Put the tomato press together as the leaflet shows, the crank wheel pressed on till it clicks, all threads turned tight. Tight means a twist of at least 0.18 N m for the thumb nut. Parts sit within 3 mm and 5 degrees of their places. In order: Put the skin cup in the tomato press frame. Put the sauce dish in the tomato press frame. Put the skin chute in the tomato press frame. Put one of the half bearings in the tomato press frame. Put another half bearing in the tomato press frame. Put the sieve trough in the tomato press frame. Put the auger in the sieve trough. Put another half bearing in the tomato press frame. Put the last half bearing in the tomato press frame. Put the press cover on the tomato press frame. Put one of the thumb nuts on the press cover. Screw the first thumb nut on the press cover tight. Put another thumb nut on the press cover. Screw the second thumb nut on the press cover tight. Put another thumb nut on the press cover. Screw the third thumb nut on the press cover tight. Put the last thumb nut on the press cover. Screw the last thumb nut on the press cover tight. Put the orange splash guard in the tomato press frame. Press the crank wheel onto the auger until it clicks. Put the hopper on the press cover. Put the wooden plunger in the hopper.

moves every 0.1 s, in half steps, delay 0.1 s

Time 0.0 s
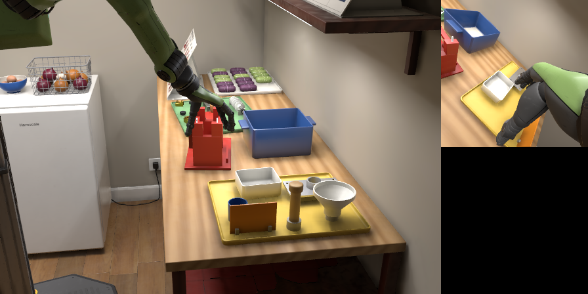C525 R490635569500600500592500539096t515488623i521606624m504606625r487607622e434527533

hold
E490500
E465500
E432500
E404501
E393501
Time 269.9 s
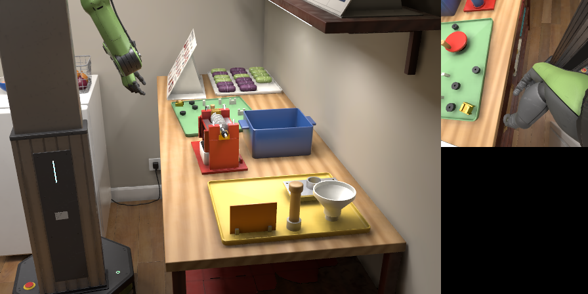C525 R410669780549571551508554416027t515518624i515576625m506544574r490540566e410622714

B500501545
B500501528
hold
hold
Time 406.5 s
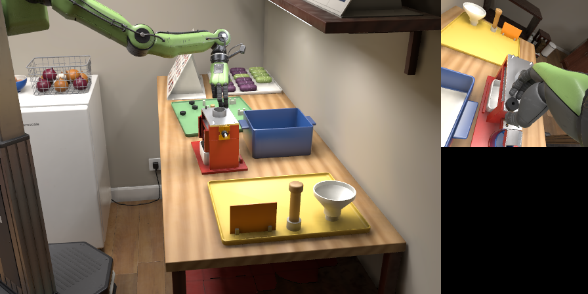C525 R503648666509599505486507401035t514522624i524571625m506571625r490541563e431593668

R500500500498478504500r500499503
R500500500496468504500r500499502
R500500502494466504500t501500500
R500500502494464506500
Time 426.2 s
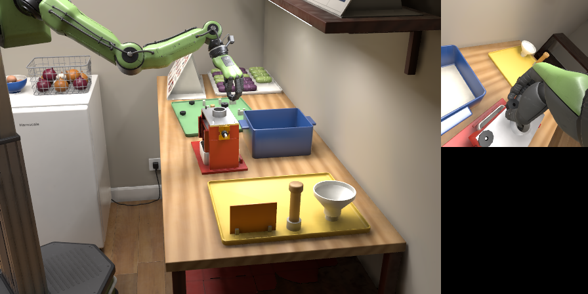C525 R509639647502600508551506414018t515527624i523559625m506561625r490543555e425604644

R495518420495532491500
R494516424495530491500
R495512434497524492500
R497506460497514496500
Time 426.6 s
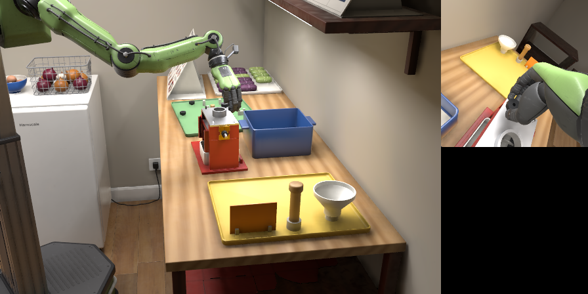C525 R509643631509599504532501405018t514527624i523559625m506561625r490543555e424603638

hold
hold
hold
hold
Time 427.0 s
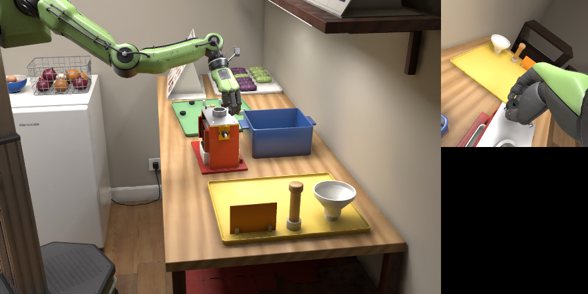C525 R509643630510599503530500405018t514527624i523559625m506561625r490543555e423603637

hold
R505504495498494502500
R509510495496488503500
R507514495498488502500
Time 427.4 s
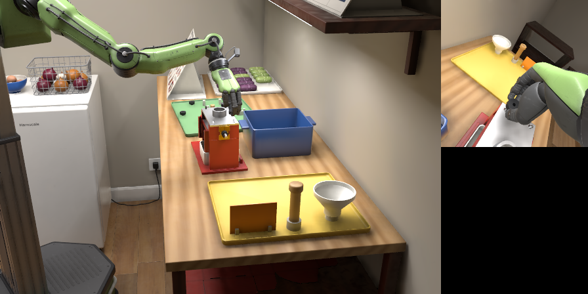C525 R510644629509600503534499406018t515527624i523559625m506561625r490543555e423603637

R502514500
R500508500
hold
R500500500
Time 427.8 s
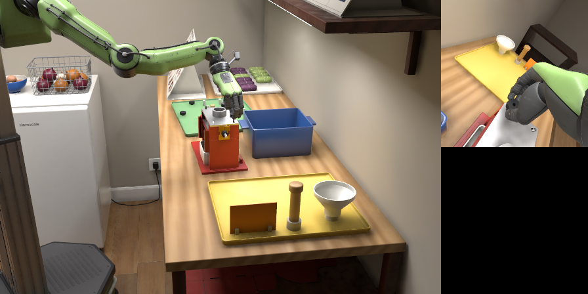C525 R510646629508600502536499407018t514527624i523559625m506561625r490543555e423603637

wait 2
R498502502500500502500
R498504502
R500506502
R500506502
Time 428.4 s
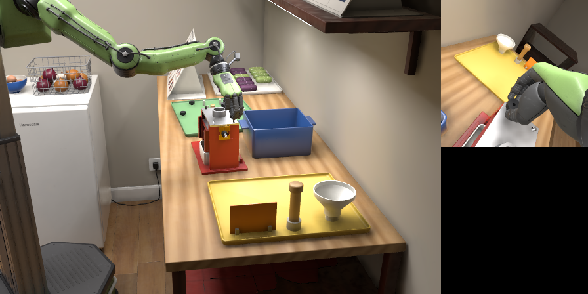C525 R510647629507600503537500407018t514527624i523559625m506561625r490543555e423603637

R500510502500498500500
R500514500
R500510500
hold
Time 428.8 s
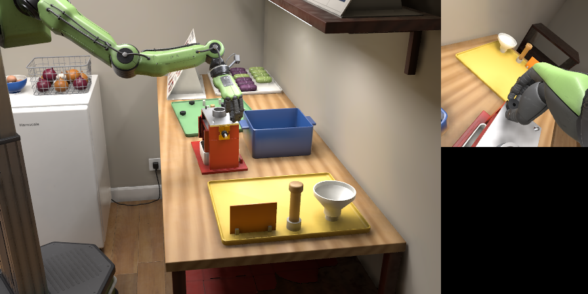C525 R510649629507600503537500407018t514527624i523559625m506561625r490543555e423604638

R500502500t500517495m500492497
Rt500515496m500493497
Rt500511497i500496499m500495498
Rt500504499i500499499m500498499
Rt500499500i500501500m500501500
Rt500498500i499502500m500502500
Rt500497500i500503500m500503500
Rt500496500i500504500m500504500
Rt500494500i500511500m500508500r500498504
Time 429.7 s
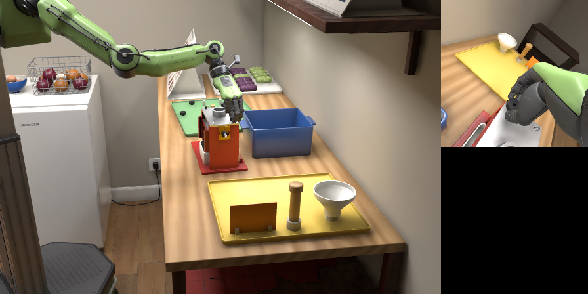C525 R510649629507600503537500407025t514523624i523562625m506565625r490543555e423604638

Rt501497500r500497506
Rt501500500i500507500r500497507
Rr500499506
Rr500500505
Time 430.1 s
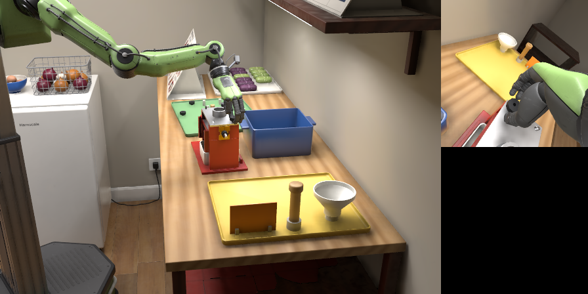C525 R510649629507600503537500407035t515521624i523571625m506571625r490540562e423604638

hold
hold
hold
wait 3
R507498521503498496500
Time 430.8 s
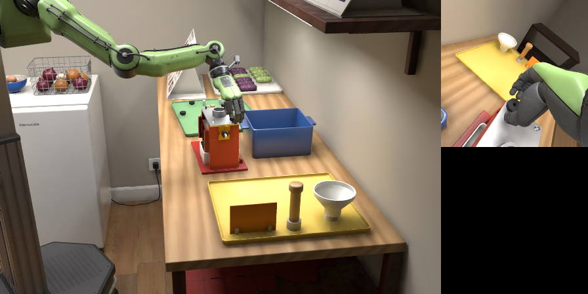C525 R510649629507600503537500407035t515522624i523572625m506571625r490540566e423604638

R511498535507498493500
R503498526503498496500
R493498505498500500500
R484500498497500504500
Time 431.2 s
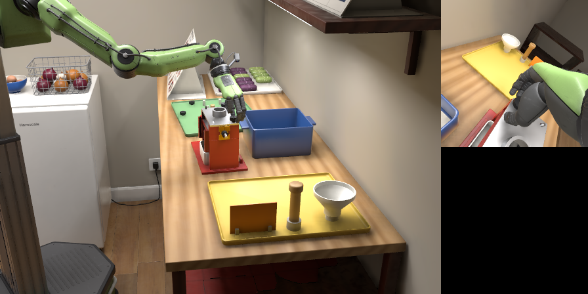C525 R511649633510599505538501408037t515522624i523572625m506576626r490540566e423605639

R479500497495502507500m500494499
R479498495495502507500m500493498
R479498493495502507500
R477500495495502507500m500493498
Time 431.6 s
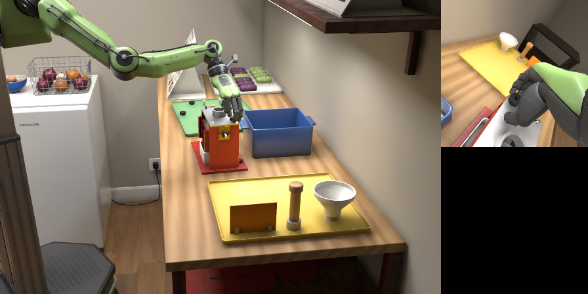C525 R508649632506600502538500407037t515522624i524574625m506574626r490540566e422606637

R479500495i499496500
R499500478498502502500i499494500m500499500
R520498465i499493500m500503501
R527498478504500497500i500497500
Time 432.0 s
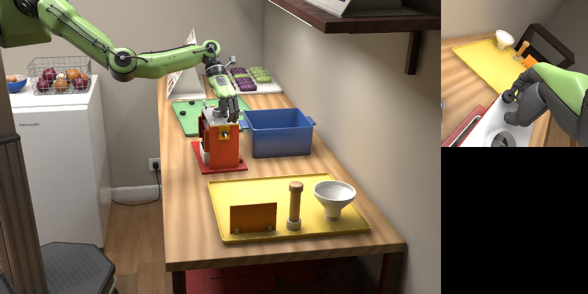C525 R506649628504600500537499407033t515522624i524572626m506568624r490540566e422604636

R524500501505498493500i500501500
R523500509505498491500
R521500507505498491500
R511500525505498493500t504503500
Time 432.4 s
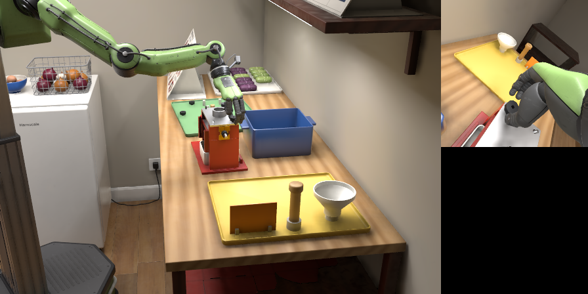C525 R512649628509600504538501408037t514519624i523572626m506571625r490540566e424602638

R497500541503498496500t503504500
R486500530t501501500
R483498506498502502500t499500500
R481500496497502504500
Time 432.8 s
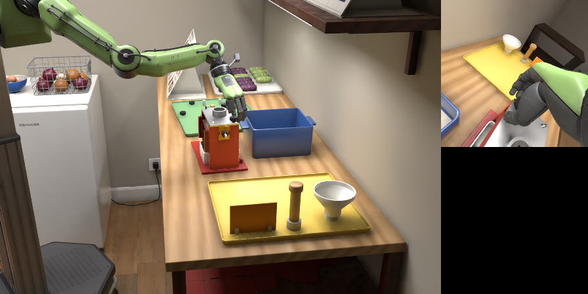C525 R511649633510599505539501408036t516523624i523572626m507576626r490540566e423605639

R479500497495502507500m499495499
R479500495495502507500m499494499
R479500493495502507500m499493498
R477500495495502507500m500493498
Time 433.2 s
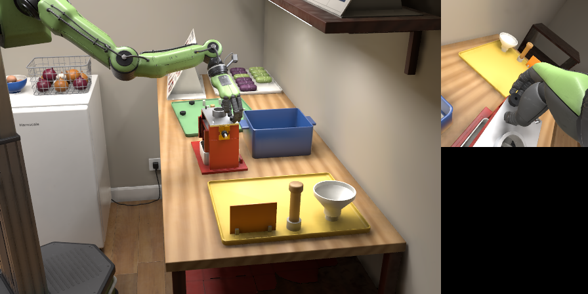C525 R507649631506600502538499407037t515522624i524575626m506573626r490540566e422606637

R479498495495502507500i499496499
R499498478i499494499m500501500
R520500465500500502500i499493499m500503501
R527500478504500497500i500497500
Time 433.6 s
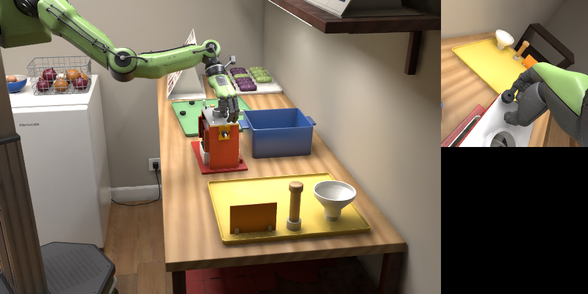C525 R506649628503600500537499407034t515522624i524572625m506569624r490540566e422604636

R524500501505498493500i500501500
R523498509505498491500
R523498507505498491500t503502500
R513500524505500491500t504503500
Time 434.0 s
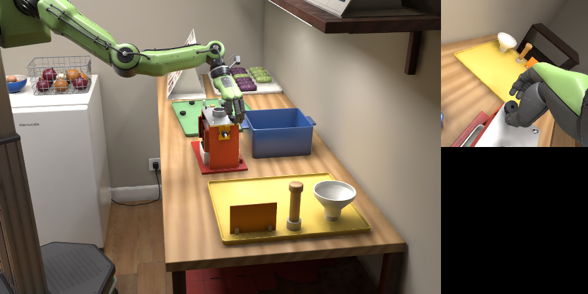C525 R512649628508600504538501408038t513519625i523572625m506572625r490540566e424602638

R498502543505500493500
R486502530500500500500t501501500
R483498506497500504500
R481500496t499500500
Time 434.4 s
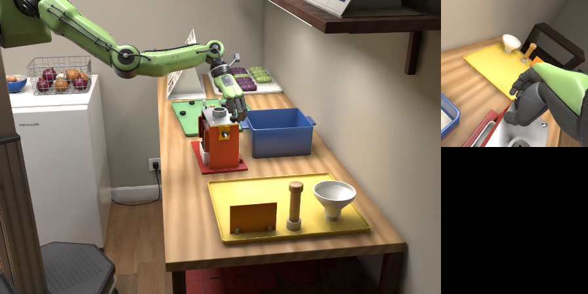C525 R511649633510599505538501408037t516522625i523572625m507576626r490540566e423605639

R479500497495502507500m500495499
R477498495495502507500m500494499
R479498493495502507500m499493498
R477500493495502507500m499493498
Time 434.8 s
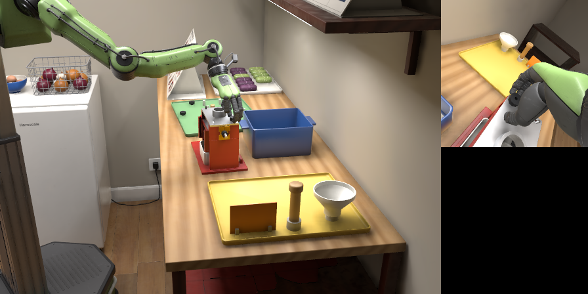C525 R508649632507600502538500407038t515522625i524575626m507574626r490540566e422606637

R479498495497502506500i499496500
R499498478i499494500m500499500
R520500465i499493499m500502501
R527500478503500496500i500497499m500503501
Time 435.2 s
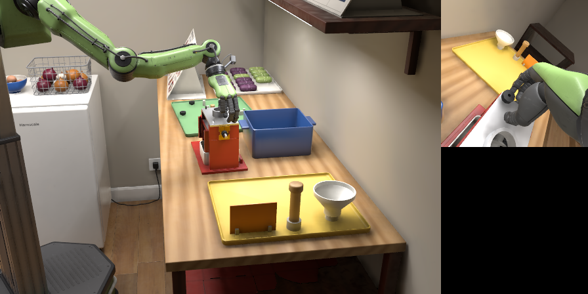C525 R506649628503600500537499407034t515522625i524572626m506569624r490540566e422604637

R524500501505498493500i500501500
R523498509505498491500
R521500507505498491500t504502500
R511500525505498491500t504503500
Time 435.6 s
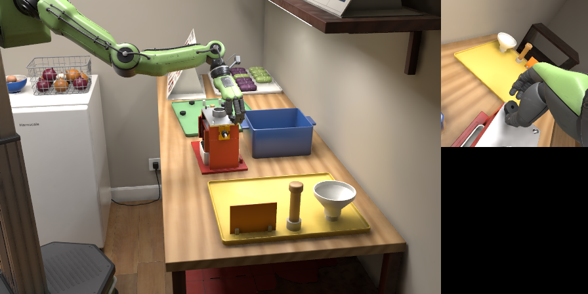C525 R511649628508600504538500407037t512519625i523571625m506572625r490540566e424603638

R498500543t503504499
R486500530t500501500
R485498506498502502500
R481500496497502506500m500496499
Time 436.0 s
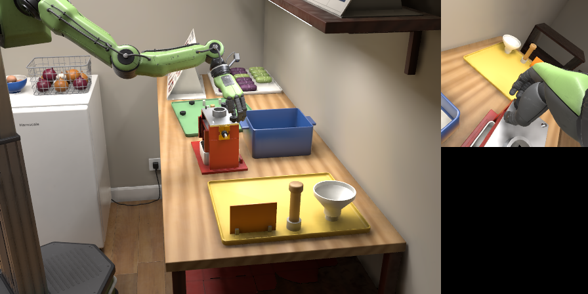C525 R511649633510599505538501408037t516522624i523572626m506576626r490540566e423605639

R479500497495502507500m500495499
R479500495495502507500m500493499
R479500493495502507500m500492498
R477500493495502507500
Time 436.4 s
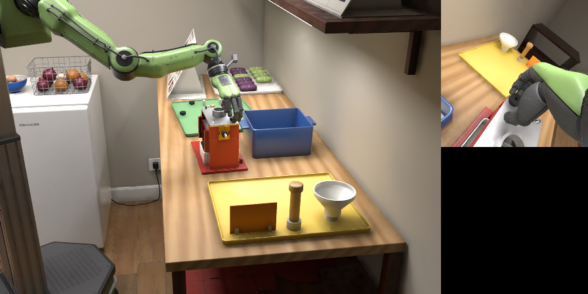C525 R508649632507600502538500407037t515522625i524574626m507574626r490540566e422606637

R479498495495502507500i499496499m500495498
R499498480i499494499m500499500
R517500463i499493499m500502501
R518500469500500500500i500497500m500503501
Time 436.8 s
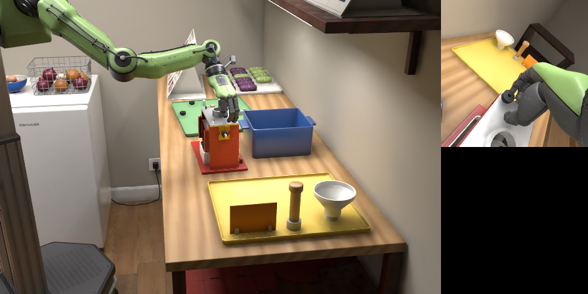C525 R507649627503600500537499407033t515522625i523571625m507569625r490540566e422604636

R508500487i500501500
Rm500502500
hold
R502500500
